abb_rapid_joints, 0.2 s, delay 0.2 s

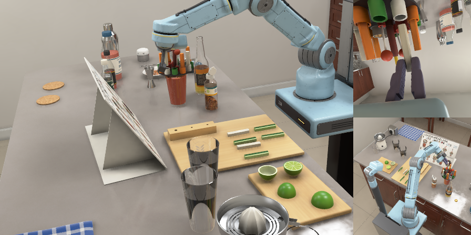R joints -25 45 -28 68 -67 101 77, 650 -41 248, -9 -83 -55, 99 -12 1, 11. Torso joints 575. Base. Camera 930 1490 714, -18 -89 -43, -97 23 -8
MoveAbsJ [-25.1,45.0,-27.6,68.2,-67.5,100.5,77.5], vmax, fine, tool0;
g_MoveTo 11.1;
Set_torso [575.0];
Set_base [0.0,0.0,0.0];

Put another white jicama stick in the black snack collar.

MoveAbsJ [-24.6,45.7,-26.6,69.2,-66.2,99.0,79.2], vmax, fine, tool0;
g_MoveTo 7.1;
Set_base [0.0,-0.1,0.0];
